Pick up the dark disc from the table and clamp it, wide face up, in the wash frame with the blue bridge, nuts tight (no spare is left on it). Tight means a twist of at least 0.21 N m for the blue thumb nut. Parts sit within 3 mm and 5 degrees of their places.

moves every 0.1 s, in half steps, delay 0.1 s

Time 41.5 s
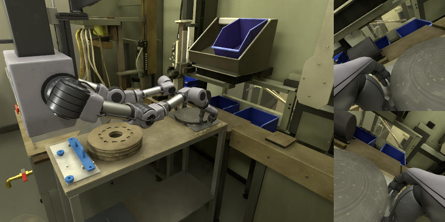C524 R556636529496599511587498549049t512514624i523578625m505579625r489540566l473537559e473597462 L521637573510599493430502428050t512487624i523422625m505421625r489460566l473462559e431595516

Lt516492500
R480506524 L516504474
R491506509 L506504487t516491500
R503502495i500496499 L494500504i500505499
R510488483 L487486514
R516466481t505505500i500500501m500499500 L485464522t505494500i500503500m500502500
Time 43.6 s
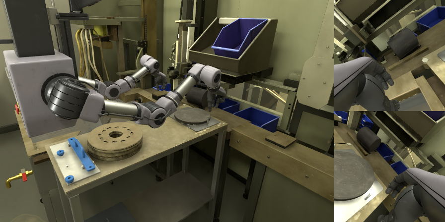C524 R558607511501600500554500584047t515516624i523577625m505578625r489540566l473537559e483593455 L488613610500600500432500427031t515476624i523430625m505430625r489460566l473462560e420595538

B497499500
B492497499
B485495498
B479492497
B473490496
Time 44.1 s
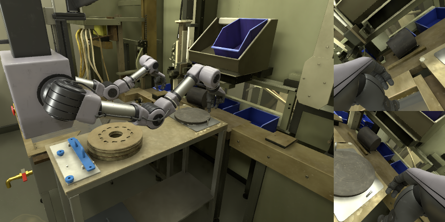C524 R556607506500600500555500584047t515516624i523577625m505578625r489540566l473537559e480593449 L486613604500600500431500427031t515476624i523430625m505430625r489460566l473462560e417595533

B467488495
B461486494
B457485494
B453483493
B448481492
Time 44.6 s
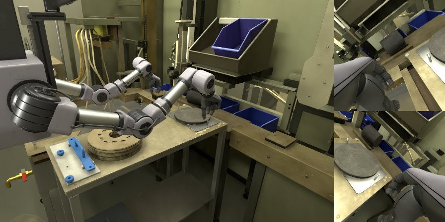C524 R545607483500600500557500582047t515516624i523577625m505578625r489540566l473537559e468593428 L477613583500600500430500429031t515476624i523430625m505430625r489460566l473462560e407595513

B443480492
B440479492
B437478491
B435477490
B432475490
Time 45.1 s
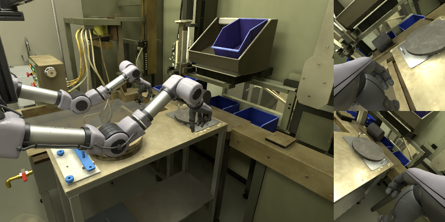C524 R527606450501600500559499580047t515516624i523577625m505578625r489540566l473537559e449593397 L463613552500600500427500431031t515476624i523430625m505430625r489460566l473462560e390595484

B430475490
B429475490
B429475490
B430475490
B431476490
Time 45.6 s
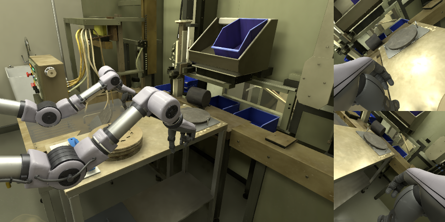C524 R505607411500600500562500578047t515516624i523577625m505578625r489540566l473537559e425593362 L444613515500600500425500434031t515476624i523430625m505430625r489460566l473462560e369595451

B432476490
B434476490
B435476490
B439478491
B442480492
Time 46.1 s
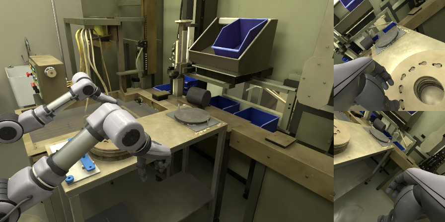C524 R483607375500600500565500576047t515516624i523577625m505578625r489540566l473537559e401593329 L426613482500600500423500437031t515476624i523430625m505430625r489460566l473462560e349595420

B445481493
B450482493
B456484493
B459485494
B464487495
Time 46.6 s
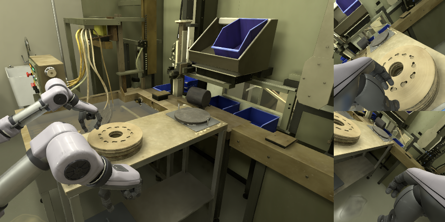C524 R466607350501600500567500574047t515516624i523577625m505578625r489540566l473537559e383593306 L412613458500600500421500439031t515476624i523430625m505430625r489460566l473462560e333595398

B470489496
B477492496
B483494497
B488496498
hold
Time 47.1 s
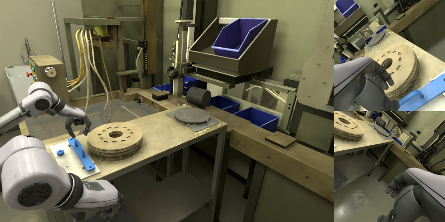C524 R458607339501600500568500573047t515516624i523577625m505578625r489540566l473537559e375593296 L406613447500600500420500440031t515476624i523430625m505430625r489460566l473462560e326595389

hold
hold
hold
hold
L494518499t500498500m500501500
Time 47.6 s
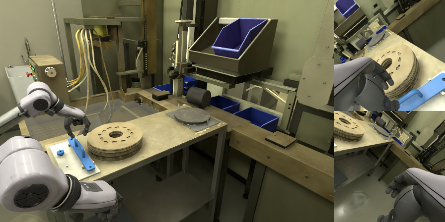C524 R458607339500600500568500573047t515516624i523577625m505578625r489540566l473537559e375593296 L406613447500600500420500440031t515476624i523430625m505430625r489460566l473462560e326595388

L491534500500498500500t500496500i500504500m500503500
L492540498t500492498i500503499m500503499r500500499l500500499
L495536497t500499500i500501500m500501500r500499500l500500499
L498534499t500499500r500500501l500500499
L499530502t501493498i500504499m500503499r500500499l500500499
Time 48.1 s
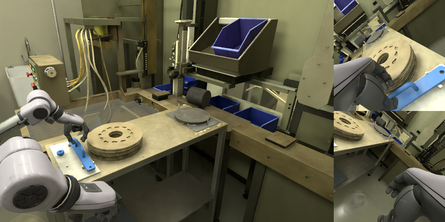C524 R458607339500600500568500573047t515516624i523577625m505578625r489540566l473537559e375593296 L404622447500600500421500439025t515472624i522432625m505433625r489460566l473462559e323600387

L500518500t500501500i500500501m500501500r500501500l500500501
Lt500499500i500500501l500500501
Lt500495499i500502499m500502499r500500498l500500499
Lt500503501i500501500m500500501r500499500l500500501
Lt500503501i500502500m500500501l500500501
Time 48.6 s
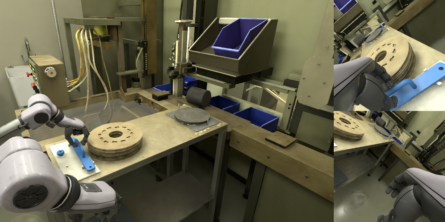C524 R458607339500600500568500573047t515516624i523577625m505578625r489540566l473537559e375593296 L404624447500600500421500439017t516467623i522435625m505435624r489460565l473462559e323601387

L501500503t499500501i500503501m500503501l500500501
Li500505500m500505500r500500501
Lt500496500i499505500m500505500
Lt500496500i499506500m500505500
L500498500i499506500m500505500
